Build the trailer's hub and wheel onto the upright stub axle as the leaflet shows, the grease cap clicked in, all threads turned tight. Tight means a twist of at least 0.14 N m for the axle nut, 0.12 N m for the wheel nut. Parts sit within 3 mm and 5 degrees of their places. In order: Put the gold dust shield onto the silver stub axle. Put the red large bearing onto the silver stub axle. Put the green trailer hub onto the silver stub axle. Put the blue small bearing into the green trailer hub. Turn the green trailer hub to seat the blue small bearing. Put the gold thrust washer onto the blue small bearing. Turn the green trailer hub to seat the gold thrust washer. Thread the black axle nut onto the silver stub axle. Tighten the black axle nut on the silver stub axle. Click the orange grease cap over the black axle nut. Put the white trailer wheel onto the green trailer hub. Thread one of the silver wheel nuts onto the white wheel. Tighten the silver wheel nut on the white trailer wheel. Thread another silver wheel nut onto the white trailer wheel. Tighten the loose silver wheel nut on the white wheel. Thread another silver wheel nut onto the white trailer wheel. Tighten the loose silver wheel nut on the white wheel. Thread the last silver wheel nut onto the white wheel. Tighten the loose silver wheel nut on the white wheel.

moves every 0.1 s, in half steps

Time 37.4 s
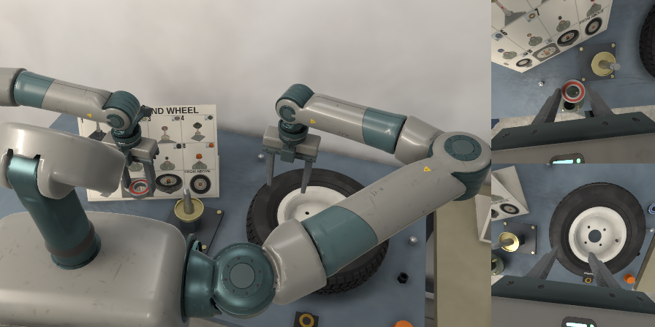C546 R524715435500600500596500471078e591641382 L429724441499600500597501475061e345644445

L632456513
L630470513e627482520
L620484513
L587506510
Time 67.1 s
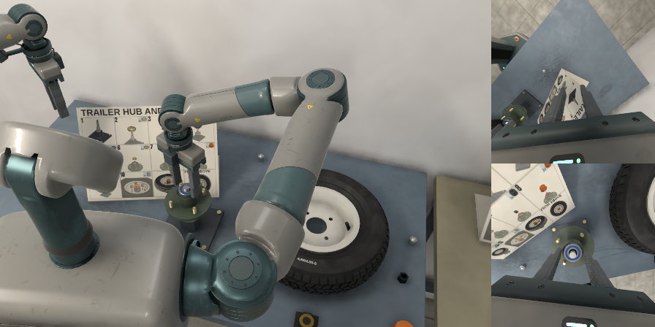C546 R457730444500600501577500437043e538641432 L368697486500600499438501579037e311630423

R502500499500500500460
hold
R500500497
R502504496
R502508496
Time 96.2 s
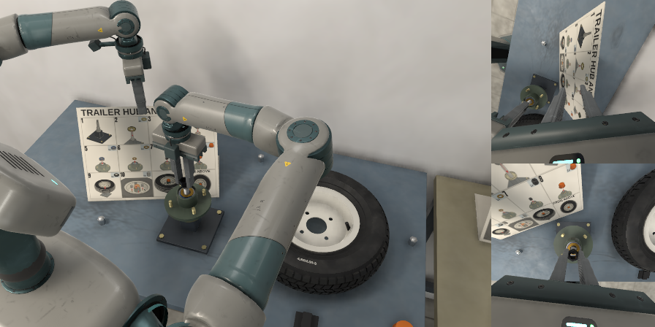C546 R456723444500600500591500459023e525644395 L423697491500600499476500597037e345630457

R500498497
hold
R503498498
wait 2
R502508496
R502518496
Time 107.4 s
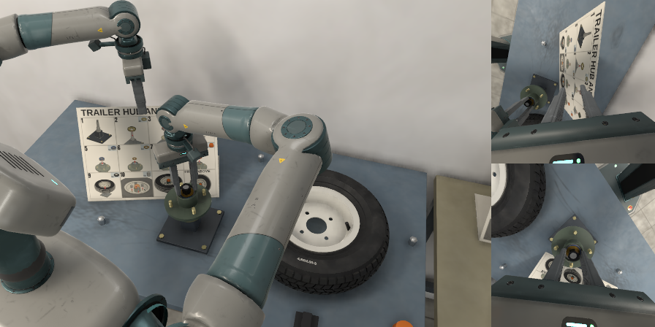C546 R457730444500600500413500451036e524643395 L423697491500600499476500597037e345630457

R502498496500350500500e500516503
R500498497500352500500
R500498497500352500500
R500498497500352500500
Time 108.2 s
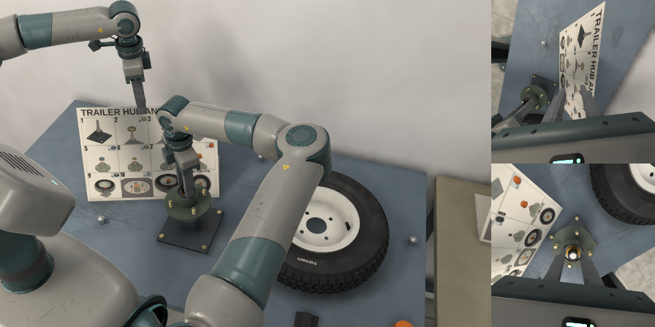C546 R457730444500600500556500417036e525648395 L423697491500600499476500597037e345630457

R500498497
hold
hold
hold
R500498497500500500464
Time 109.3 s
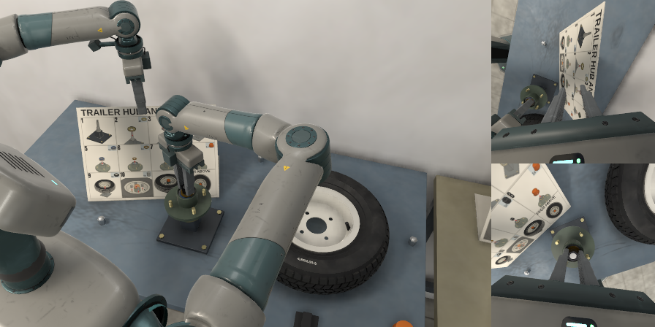C546 R457730444500600500569500428023e525649395 L423697491500600499476500597037e345630457

hold
R502498496500508500500
R502498496500546500500
R502498496500592500500e496488501
R500498497500628500500
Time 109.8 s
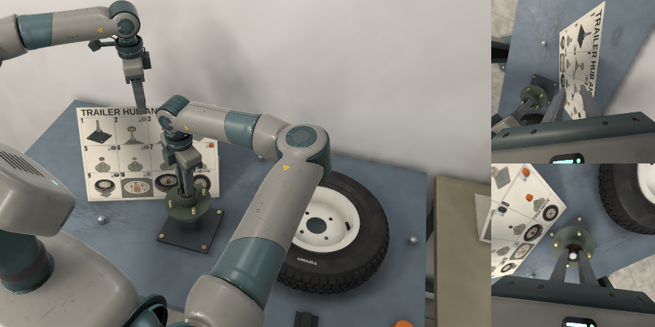C546 R457730444500600500553500415023e525648395 L423697491500600499476500597037e345631457

R500498497500642500500
R500498497500646500500
R500498497500648500500
R500498497500648500500
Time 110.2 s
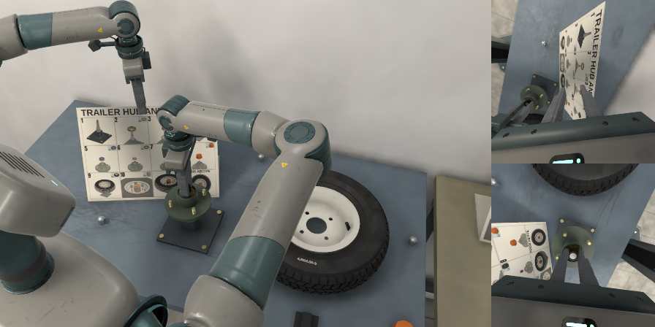C546 R457731444500600500475500403023e524645395 L423697491500600499476500597037e345631457

R500498497500648500500
R500498497500648500500
R502498499500650500500e491480502
R502498499500650500500
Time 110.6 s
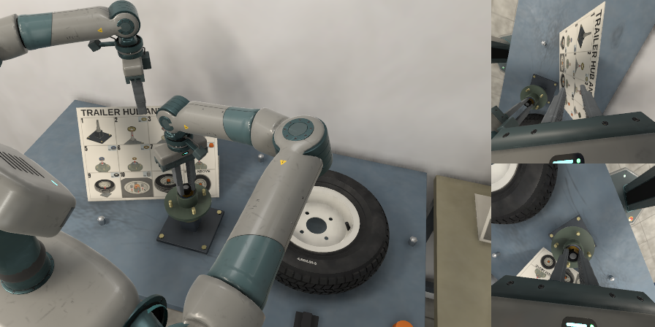C546 R457731444500600500412500453023e524643395 L423697491500600499476500597037e345631457

R502498499499650498500
R502498499499648498500
R502498499499648498500
R502498499500648500500
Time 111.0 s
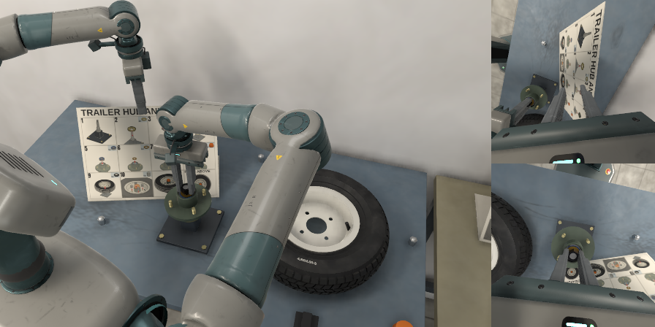C546 R457731444500600500406500535023e522639395 L423697491500600499476500597037e345630457

R503498498500650500500
R503498498500650500500e486474501
R503498498499650498500
R503498498499648498500
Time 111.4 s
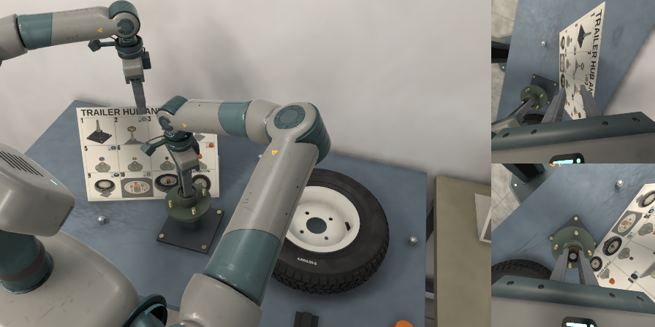C546 R456731444499600500463500593023e521635395 L423697491500600499476500597037e345630457

R503498498499640498500
R503498498499602498500
R503498498499558498513
hold
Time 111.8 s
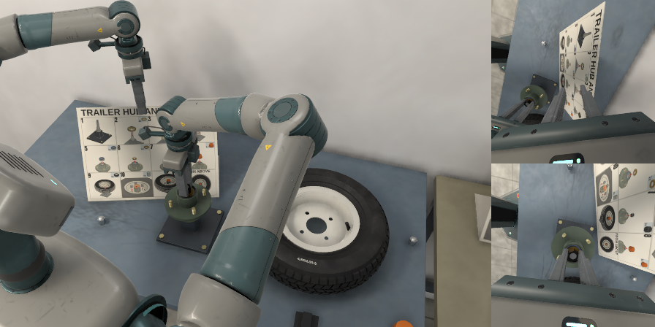C546 R457731444500600500526500597037e519631395 L423697491500600499476500597037e345630458

R502498496500506500500
hold
R500498497500492500500
R500498497500454500500
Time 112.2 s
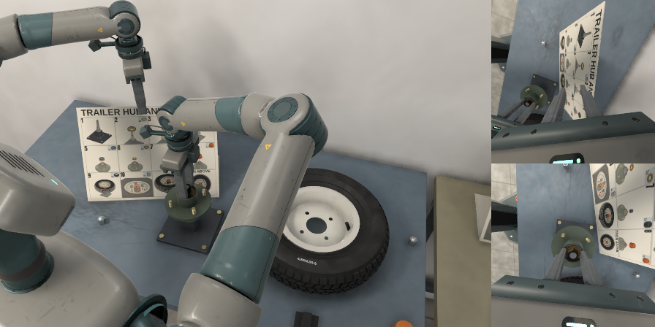C546 R457731444500600500528500596036e519630395 L424697491500600499476500597037e345630458

R500498497500408500500
R500498497500372500500
R500498497500358500500
R502498496500354500500
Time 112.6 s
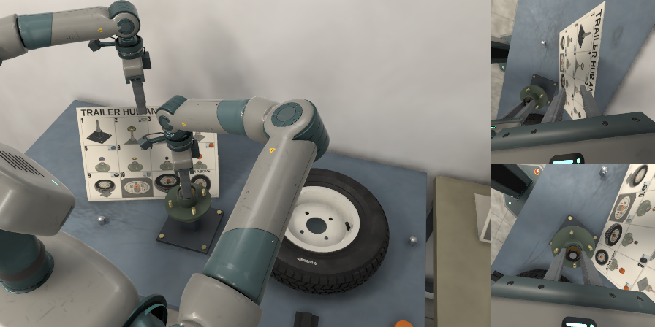C546 R457731444500600500469500595036e520634395 L423697491500600499476500597037e345630457

R500498497501352502500
R500498497501352502500e510530503
R500498497501352502500
R500498497500352500500
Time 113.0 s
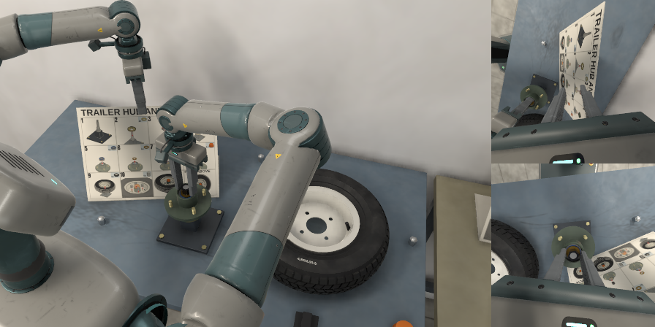C546 R457731444500600500409500541036e522639395 L423697491500600499476500597037e345630457

R500498497500350500500
R500500497500350500500
R500498497501352502500
R502498496501352502500e506520501
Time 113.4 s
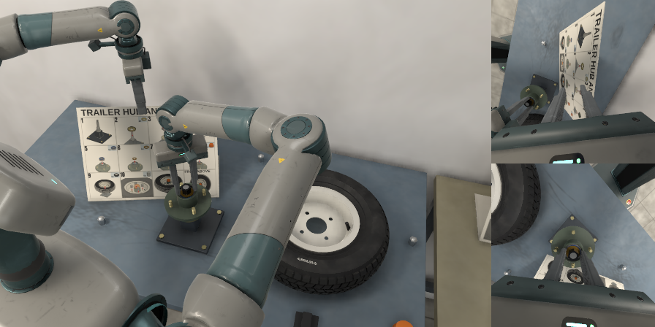C546 R457731444500600500409500460036e524643395 L423697491500600499476500597037e345630458

R502498496500352500500
R500498497500352500500
R500498497500352500500
R500498497500352500500
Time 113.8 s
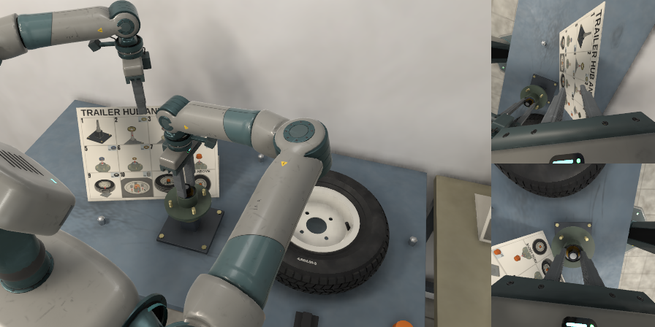C546 R457731444500600500468500405036e524645395 L423697491500600499476500597037e345630458

R500498497501352502500
R500498497501350502500
R500498497500358500500e498510501
R500498497500398500500
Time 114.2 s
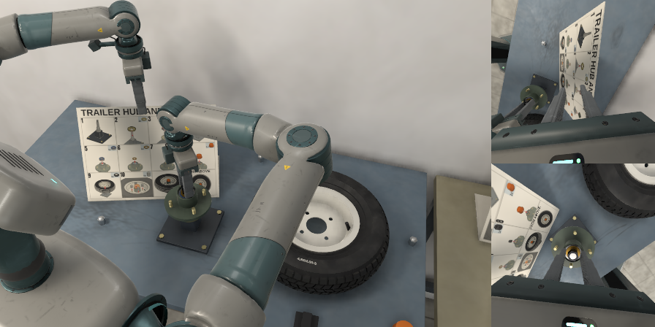C546 R457731444500600500540500408036e525648395 L423697491500600499476500597037e345630458

R500498497500444500500
R500498497
R500498497500494500500
hold
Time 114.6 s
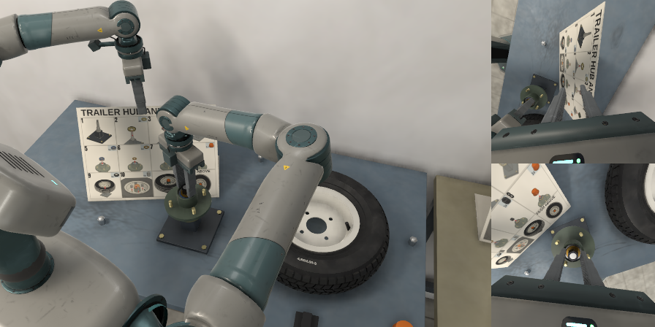C546 R457731444500600500569500427036e525648395 L423697491500600499476500597037e345630457

hold
hold
R500498497500500500464
hold
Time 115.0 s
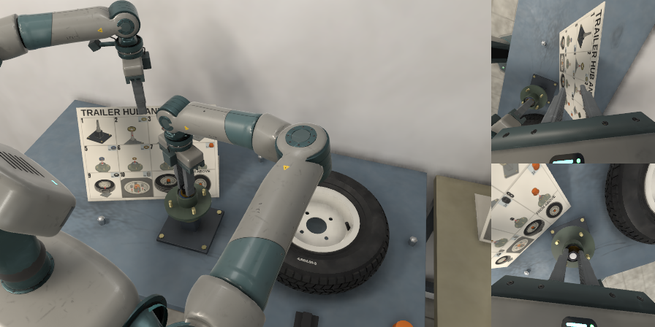C546 R457731444500600500569500428024e525648395 L423697491500600499476500597037e345630457

hold
hold
R502498496500526500500
R502498496500570500500
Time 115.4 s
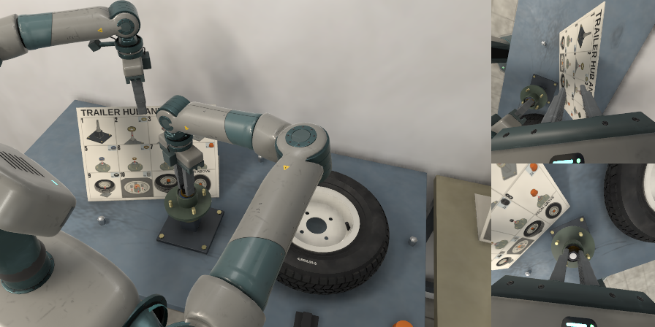C546 R457731444500600500567500426023e525648395 L423697491500600499476500597037e345630457

R502498496502612499500
R500498497502636499500
R500498497500644500500
R500498497500648500500
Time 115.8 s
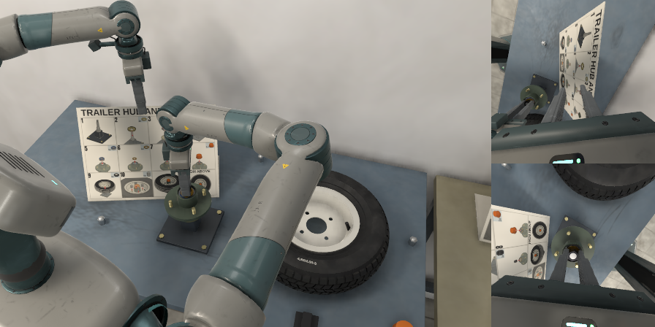C546 R457731444500600500496500400023e525647395 L423697491500600499476500597037e345630457

R500498497500648500500e496486501
R500498497500648500500
R500498497500648500500
R500498497500650500500
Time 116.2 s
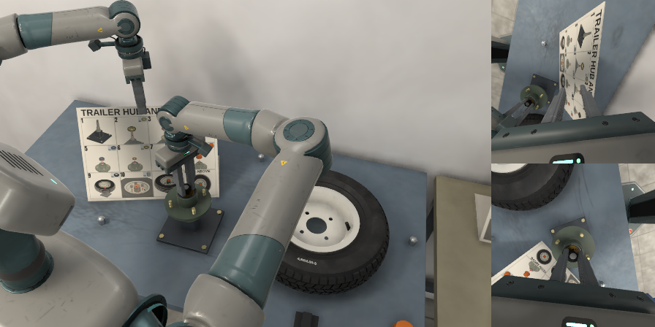C546 R457731444500600500423500436023e524644395 L423697491500600499476500597037e345630458

R502498499499650498500e488480501
R502498499499650498500
R502498499500648500500
R502498499500648500500
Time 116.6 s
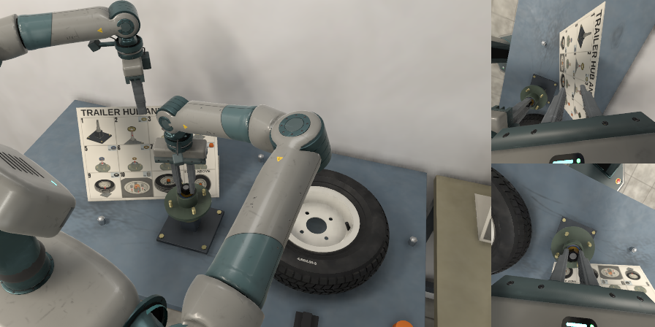C546 R457731444500600500400500504023e523641395 L423697491500600499476500597037e345631457

R502498499500648500500
R503498498500650500500
R503498498500650500500
R503498498500648500500
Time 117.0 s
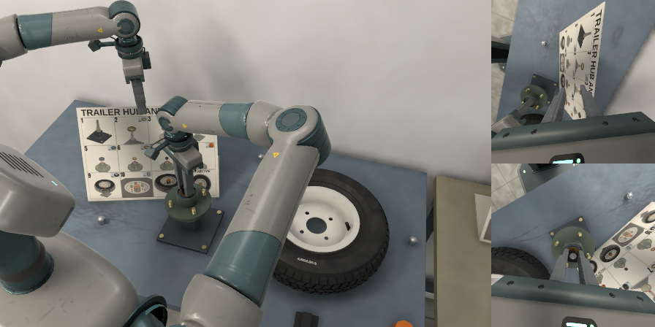C546 R456731444500600500445500583023e522637395 L423697491500600499476500597037e345631457

R503498498500648500500e484474502
R503498498500648500500
R503498498500624500500
R503498498500580500500
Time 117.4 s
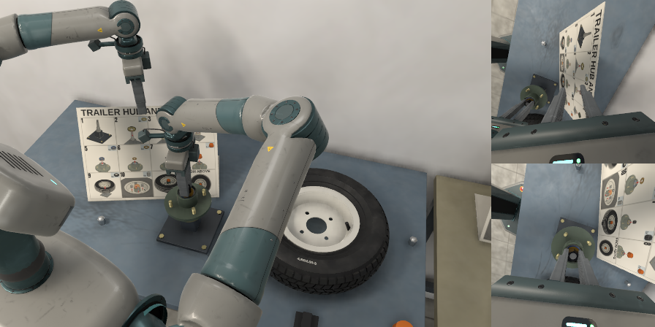C546 R456731444500600500512500599023e520632395 L423697491500600499476500597037e345630458

R503498498500538500513
hold
hold
hold
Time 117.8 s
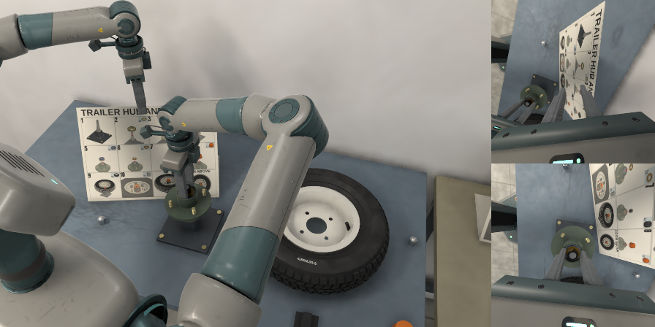C546 R457731444500600500529500596036e519631395 L424697491500600499476500597037e345630458

R499498496500474500500
R499498496500430500500
R500498497500388500500
R500498497500364500500
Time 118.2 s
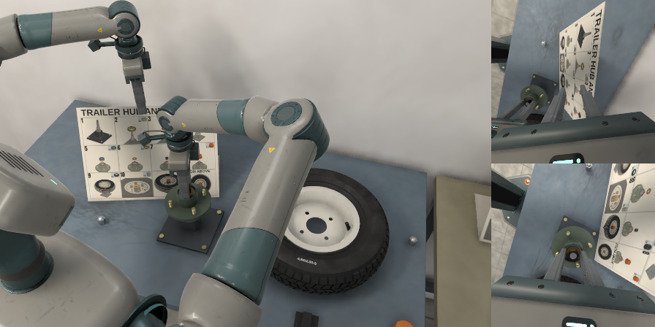C546 R457731444500600500489500599036e520633395 L423697491500600499476500597037e345630458

R503498498500354500500
R500498497500352500500
R500498497500352500500
R500498497501352502500e507526502
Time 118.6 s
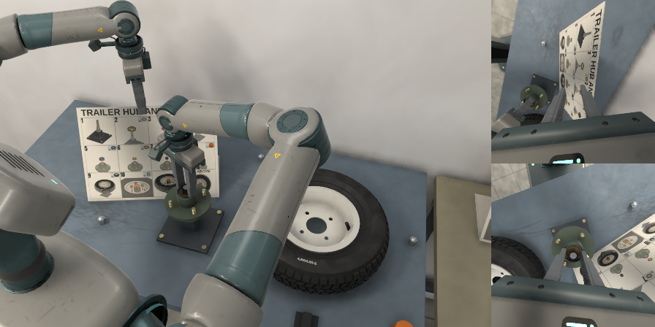C546 R457731444500600499419501559036e522638395 L423697491500600499476500597037e345630458

R500500497501352502500
R500498497501352502500
R500498497500352500500
R502498496500350500500
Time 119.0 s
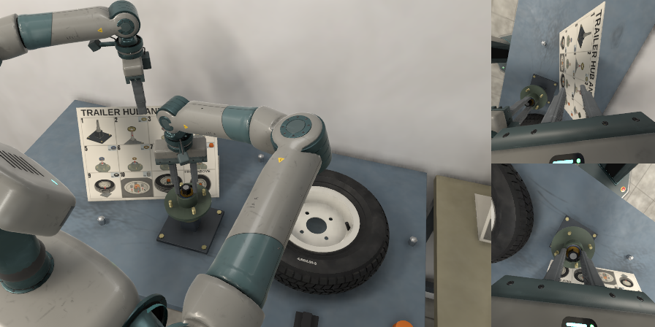C546 R457731444500600499402500480036e523642395 L423697491500600499476500597037e345630457

R500498497501350502500
R502498496501352502500e506520501
R500498497501352502500
R500498497502352499500
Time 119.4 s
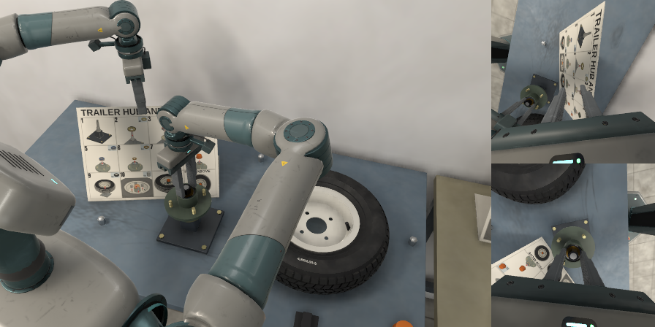C546 R457731444500600500441500419036e524645395 L424697491500600499476500597037e345630458

R500500497500352500500
R500498497500352500500
R500498497500352500500
R500498497500350500500
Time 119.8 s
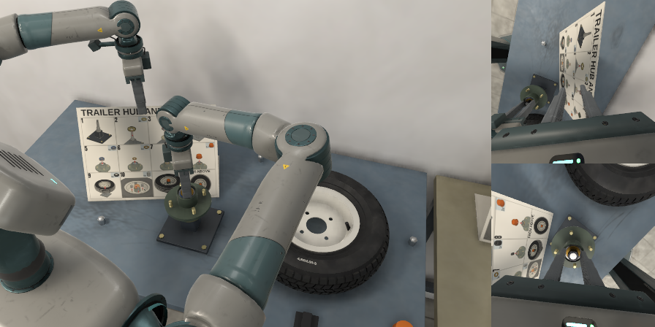C546 R457731444500600500530500405036e525648395 L423697491500600499476500597037e345630458

R500498497500376500500e498508501
R500498497500420500500
hold
hold
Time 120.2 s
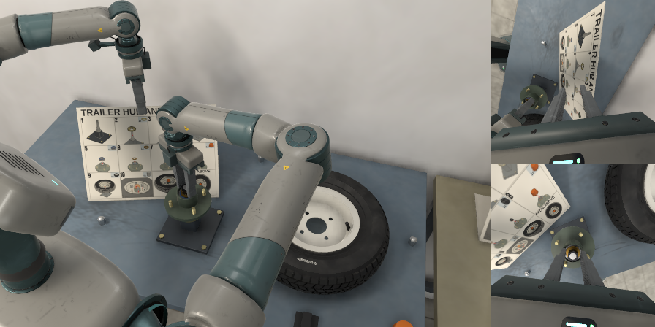C546 R457731444500600500568500427036e525648395 L423697491500600499476500597037e345630457

hold
hold
R500498497500500500464
hold
hold
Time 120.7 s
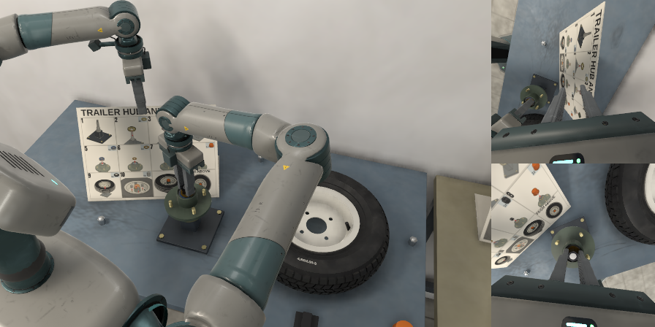C546 R457731444500600500569500428023e525648396 L423697491500600499476500597037e345630457

hold
R500498497501508502500
R500498497500548500500
R500498497500592500500
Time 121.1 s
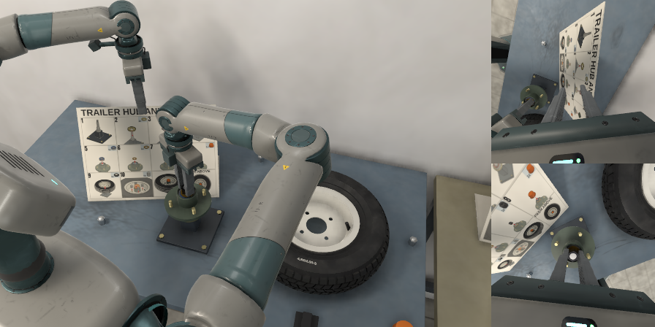C546 R457731444500600500564500424023e525648395 L423697491500600499476500597037e345630457

R500498497500626500500
R500498497500642500500
R500498497500646500500
R500498497500648500500
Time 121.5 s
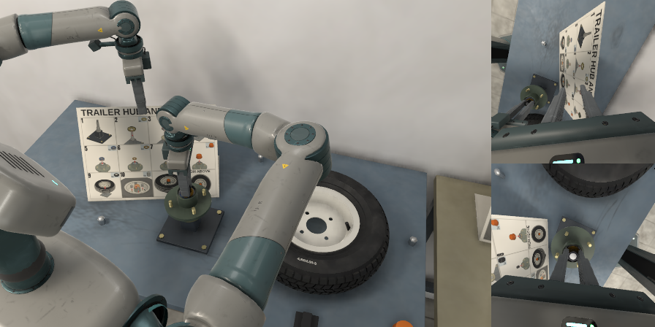C546 R457731444500600500496500400023e525647395 L424697491500600499476500597037e345630457

R500498497500648500500e497486500
R500498497500650500500
R500498497502650499500
R502498499500648500500
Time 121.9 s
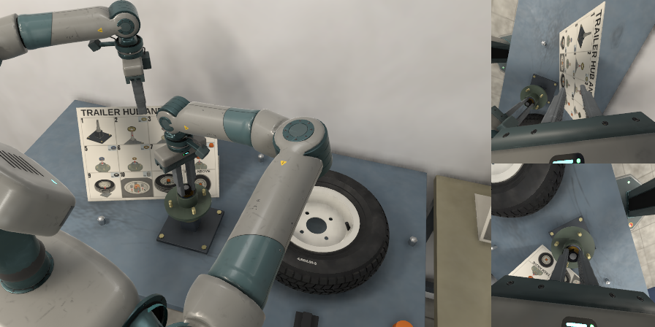C546 R457731444500600500417500445023e524644395 L423697491500600499476500597037e345630458

R502498499500648500500e491484502
R502498499500648500500
R502498499499650498500
R502498499499650498500
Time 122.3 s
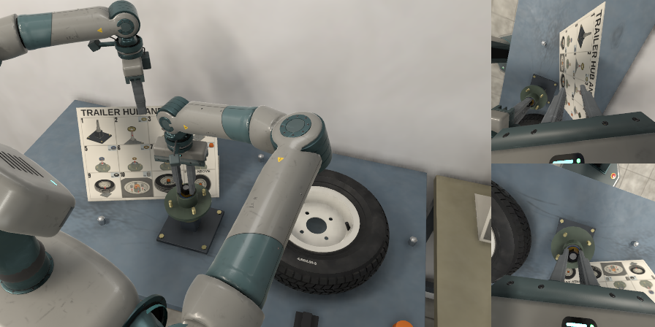C546 R457731444500600500401500514023e523641395 L423697491500600499476500597037e345630457

R502498499499650498500
R502498499499648498500e484474502
R503498498499648498500
R503498498499648498500
